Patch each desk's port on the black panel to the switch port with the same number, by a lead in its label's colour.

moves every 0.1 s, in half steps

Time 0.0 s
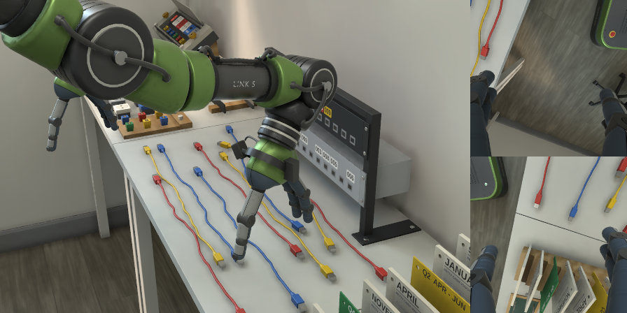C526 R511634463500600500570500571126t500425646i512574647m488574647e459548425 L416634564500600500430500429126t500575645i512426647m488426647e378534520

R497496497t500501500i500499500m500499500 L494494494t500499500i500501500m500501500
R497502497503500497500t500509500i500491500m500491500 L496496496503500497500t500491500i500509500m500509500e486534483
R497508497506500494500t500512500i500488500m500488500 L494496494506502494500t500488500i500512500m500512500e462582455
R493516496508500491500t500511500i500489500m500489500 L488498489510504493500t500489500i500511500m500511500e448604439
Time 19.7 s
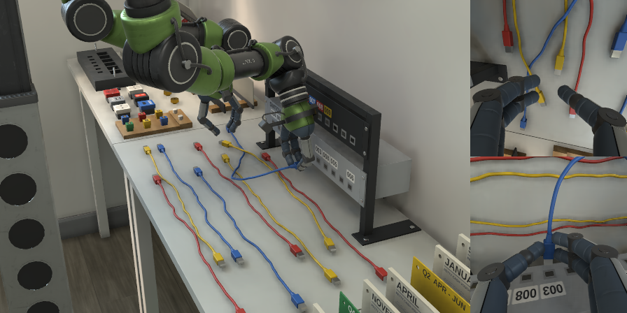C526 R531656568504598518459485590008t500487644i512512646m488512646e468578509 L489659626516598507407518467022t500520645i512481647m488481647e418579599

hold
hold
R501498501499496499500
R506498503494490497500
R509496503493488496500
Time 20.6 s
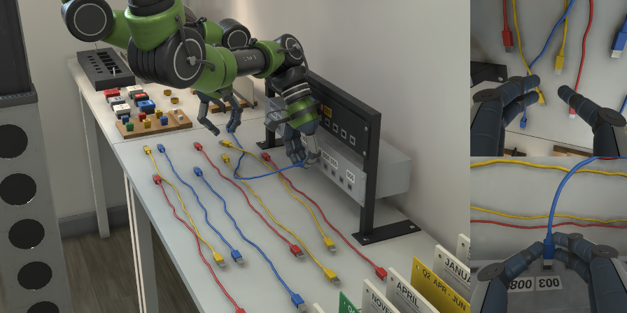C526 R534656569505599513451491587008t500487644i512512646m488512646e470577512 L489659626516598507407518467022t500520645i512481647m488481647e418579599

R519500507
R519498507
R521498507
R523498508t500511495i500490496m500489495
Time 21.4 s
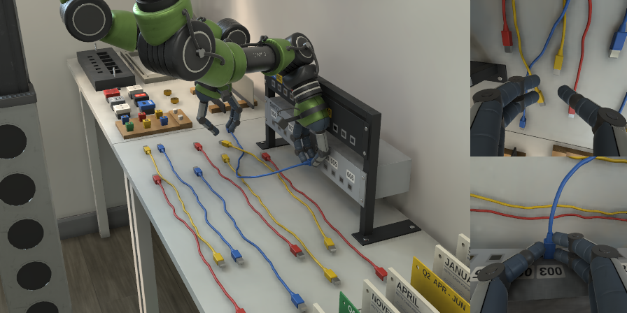C526 R538656571504599512450492586008t500488644i512513645m488512646e474575516 L489659626516598507407518467022t500520645i512481647m488481647e418579599

hold
R509498503
R501498501
R497498500
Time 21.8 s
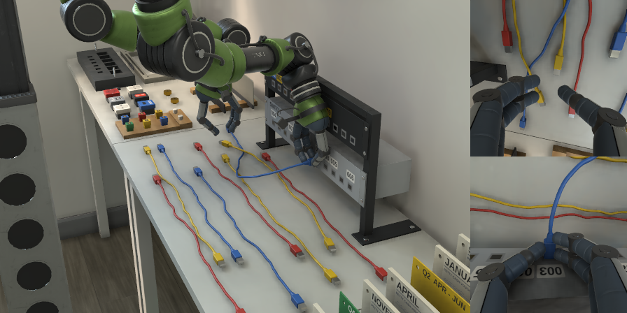C526 R538656570505599512450492586008t500488644i512513645m488513646e474575516 L489659626516598507407518467022t500520645i512481647m488481647e418579599

R493500499
R491500497
hold
hold
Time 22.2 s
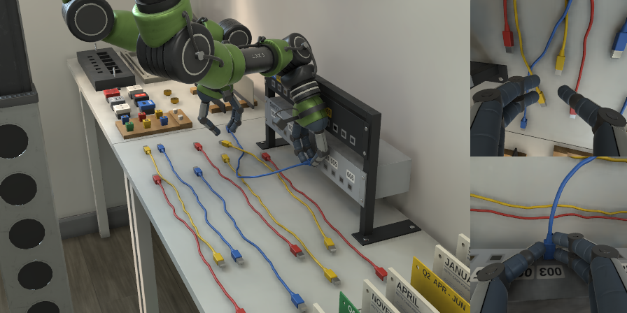C526 R538656570505599512450492586008t500488644i512512645m488512646e473576515 L489659626516598507407518467022t500520645i512481647m488481647e418579599

hold
R496498499t500513494i500489496m500488495
R497498500t500506498i500495499m500495498
Rt500497501i500502501m500502500
R496496499t500494502i500504501m500504501
R489478495i500505501m500505501
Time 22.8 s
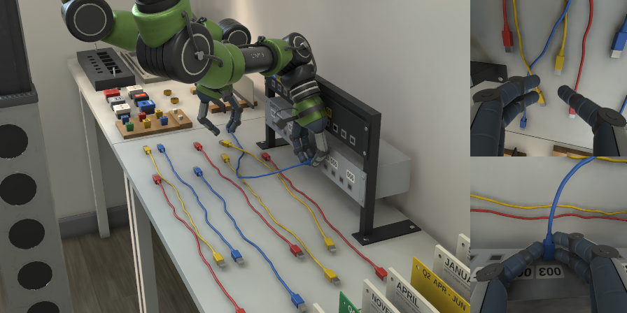C526 R538655571505599512450492586012t500485645i512514646m488514646e472576515 L489659626516598507407518467022t500520645i512481647m488481647e418579599

R480460489501504501500t500496501
R468458478501518501500t500499500i500502500m500502500
R460470467501532501500
R457484461500540503500
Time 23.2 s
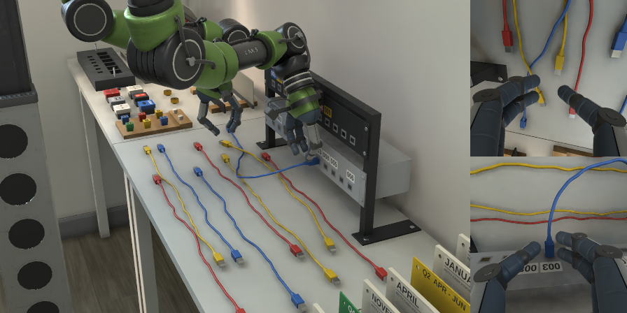C526 R533649567506599512459491591019t500482646i512517646m488517647e468577510 L489659626516598507407518467022t500520645i512481647m488481647e418579599

R457492458501544504500
R458494460503544503500
R460496458503544503500
R465500455504544501500
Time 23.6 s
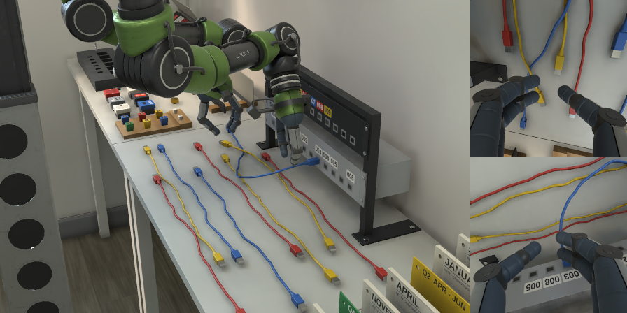C526 R526648560508599512485489598018t500482645i512517646m488517647e464578505 L489659626516598507407518467022t500520645i512481647m488481647e418579599

R475504451506542500500
R485506449506542500500
R493510449506540500500
R499512449506540500500
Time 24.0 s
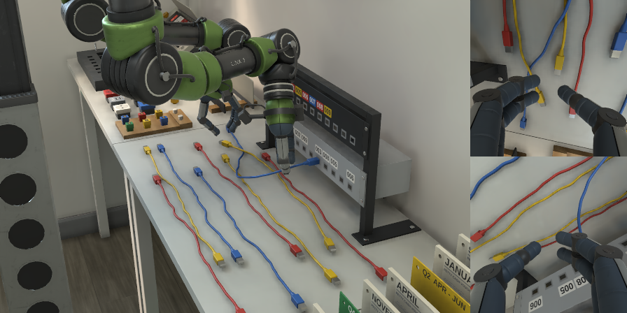C526 R523649551511599513511486598018t500482645i512517646m488517647e460579499 L489659626516598507407518467022t500520645i512481647m488481647e418579599

R502514449506540500500
R503514448504542501500
R500514448504542501500
R502512449504540501500
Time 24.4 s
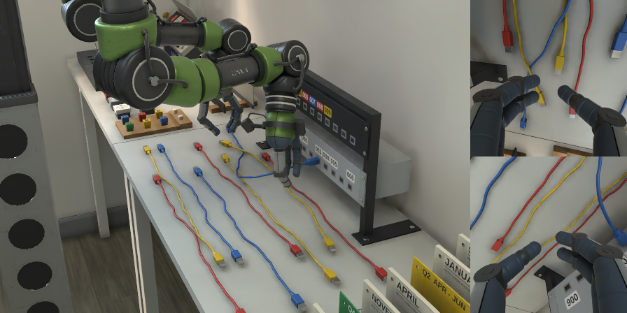C526 R524652542514598513536483592018t500482645i512517646m488517647e457579496 L489659626516598507407518467022t500520645i512481647m488481647e418579599

R502512449504540501500
R502512449504540501500
R502512449503540500500
R503512450503540500500
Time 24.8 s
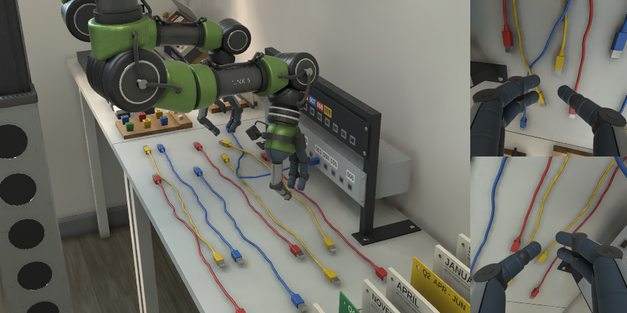C526 R524654533516598512558481579018t500482645i512517646m488517647e454579494 L489659626516598507407518467022t500520645i512481647m488481647e418579599

R503514450503542500500
R500514450503542503500
R502512449501540501500
R503512450501540501500
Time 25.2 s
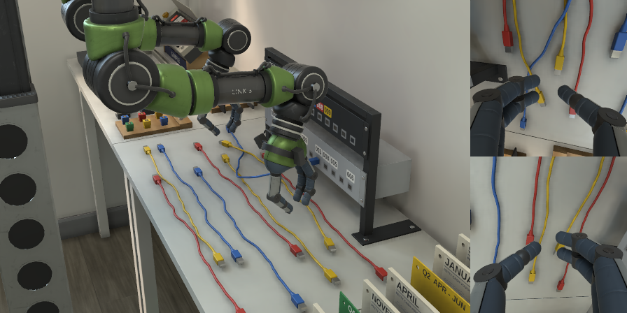C526 R525657524518598509576480561018t500482645i512517646m488517647e452579494 L489659626516598507407518467022t500520645i512481647m488481647e418579599

R502512452501540501500
R502512458501536504500
R501510465500528506500
R501504479499518504500
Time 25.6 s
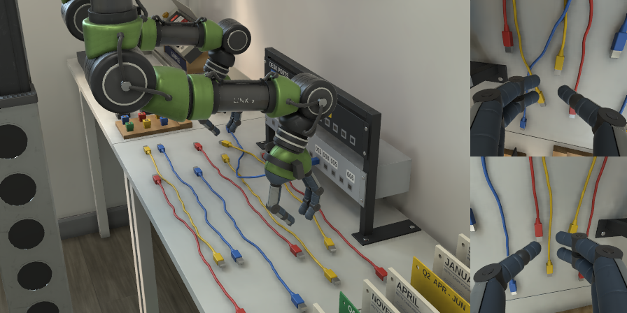C526 R526659516517598506589482543018t500482645i512517646m488517647e452579494 L489659626516598507407518467022t500520645i512481647m488481647e418579599

hold
hold
R499500499
hold
R497502500t500498500i500502500m500502500
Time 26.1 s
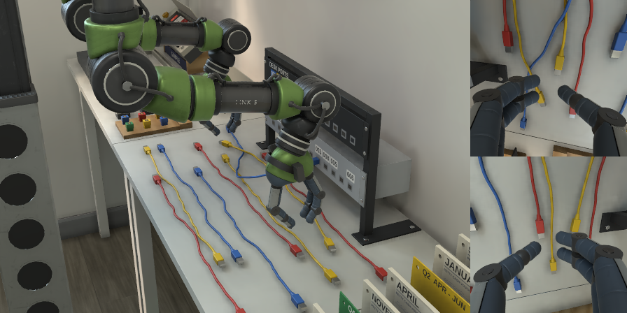C526 R526659515517598505590483539019t500482645i512517646m488517647e453579494 L489659626516598507407518467022t500520645i512481647m488481647e418579599

R490518513494500503500
R484536526489500509500
R478552534485500513500
R475558537483502514500
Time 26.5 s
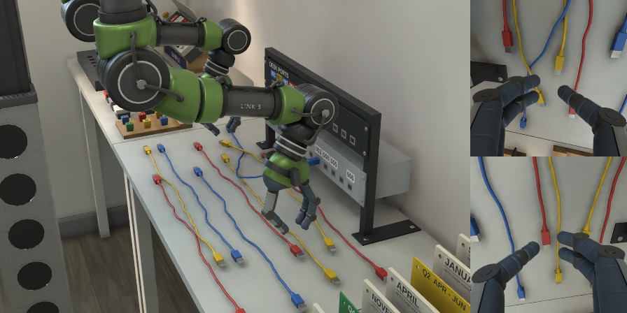C526 R523666519512599498591490540022t500480646i512519646m488519647e457579496 L489659626516598508407518467022t500520645i512481647m488481647e418579599

R479556530487502510500
R486548520492502506500
R493536510
R494526503499500501500
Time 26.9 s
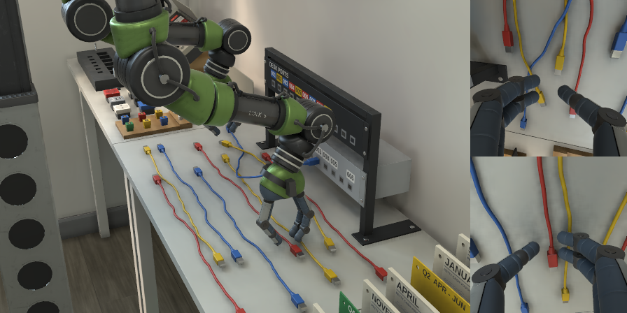C526 R521675523508599492592496539022t500480646i512519646m488519647e464579499 L489659626516598507407518467022t500520645i512481647m488481647e418579599

R497514500
R500508497
R505502491
R511500486
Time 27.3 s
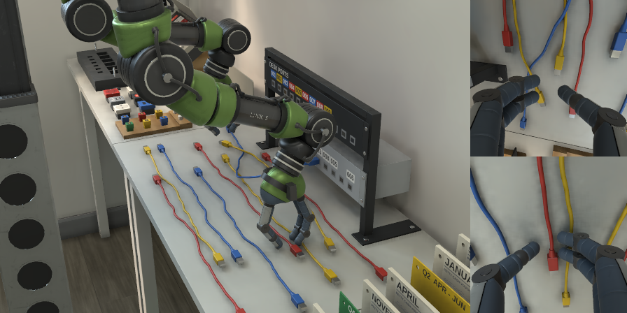C526 R521676522507599492592497540022t500480645i512519646m488519647e465579500 L489659626516598507407518467022t500520645i512481647m488481647e418579599

R512502481
R512502479
R510502479
R508502477
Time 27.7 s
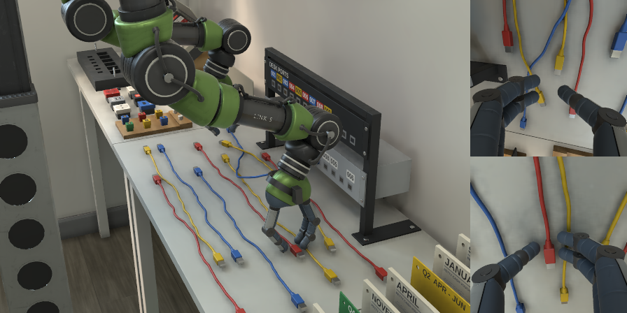C526 R524676519507599492592497540022t500481645i512519646m488519647e466579500 L489659626516598507407518467022t500520645i512481647m488481647e418579599

R505502483
hold
Rt500498501
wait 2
R500504497t500504500i500496500m500495500
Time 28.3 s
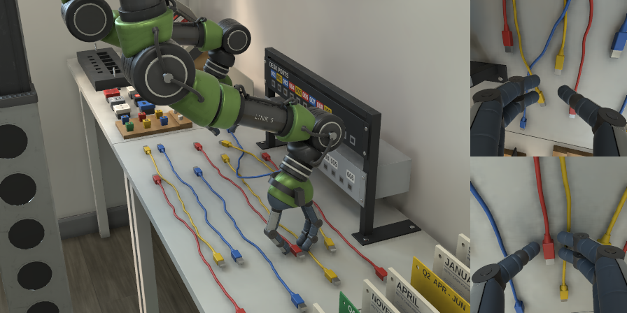C526 R524676517507599492592497540021t500481645i512519646m488519647e467579500 L489659626516598507407518467022t500520645i512481647m488481647e418579599

hold
Ri500496500m500495500
Rt500504500i500496500m500495500
Ri500496500m500495500
